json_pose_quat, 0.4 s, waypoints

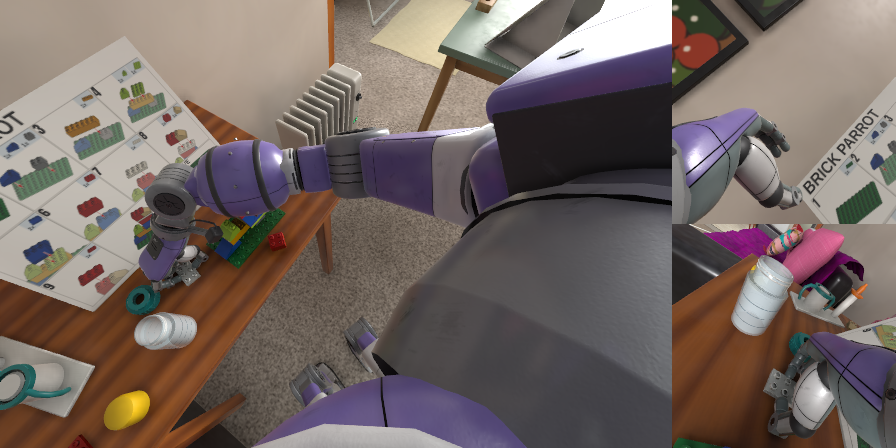R 421 122 -4, 0 0 -100, -8 100 0, 16, tips 17 25 106, 18 67 107, 6 44 67, -10 40 59. L 559 302 327, 55 12 -82, -83 8 -55, 50, tips 15 -14 124, 24 -79 125, 7 -79 125, -10 -40 66. Base. Head -40 66. Camera 121 -38 538, 31 -26 -91, -64 -77 0
{"right": {"position": [0.421, 0.122, -0.004], "rotation": [0.001, 0.039, -0.999, 0.000], "gripper": 0.016, "thumb": [0.017, 0.025, 0.106], "index": [0.018, 0.067, 0.107], "middle": [0.006, 0.044, 0.067], "ring": [-0.010, 0.040, 0.059]}, "left": {"position": [0.559, 0.302, 0.327], "rotation": [0.252, -0.662, 0.688, -0.157], "gripper": 0.050, "thumb": [0.015, -0.014, 0.124], "index": [0.024, -0.079, 0.125], "middle": [0.007, -0.079, 0.125], "ring": [-0.010, -0.040, 0.066]}, "base": [0.000, 0.000, 0.000], "head": [-0.696, 1.152]}

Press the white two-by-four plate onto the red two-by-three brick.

{"right": {"position": [0.421, 0.122, -0.001], "rotation": [-0.001, 0.044, -0.999, -0.001], "gripper": 0.001, "thumb": [0.017, 0.027, 0.105], "index": [0.018, 0.062, 0.106], "middle": [0.006, 0.044, 0.063], "ring": [-0.010, 0.041, 0.057]}, "left": {"position": [0.559, 0.301, 0.326], "index": [0.024, -0.080, 0.125], "ring": [-0.010, -0.040, 0.065]}}
